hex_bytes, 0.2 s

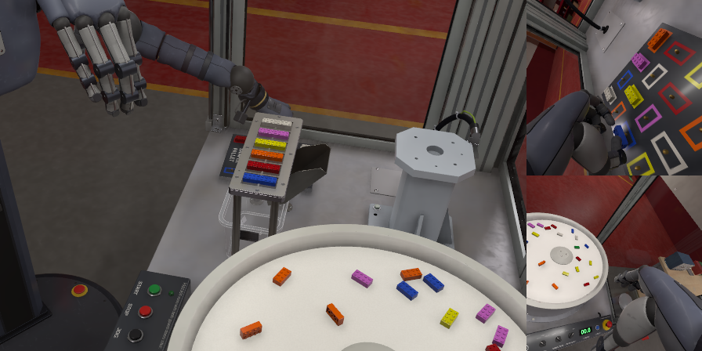R -152 339 588, 0 100 0, 68 0 -73, 96, tips 15 -12 123, 21 106 124, 4 106 125, -13 107 122, -28 104 102. L 95 973 1381, 4 97 26, -99 0 14, 8, tips 17 -30 107, 18 -63 108, 6 -44 74, -10 -41 66, -22 -40 59. Base. Camera 1721, 4 62 78, 100 -6 0

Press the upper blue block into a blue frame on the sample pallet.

8008008008008008000008008008008008008008008008008008008008008008007FE7FF7FB800800800F348007E47FB8048297FC80080080080080080080B80D809800800800
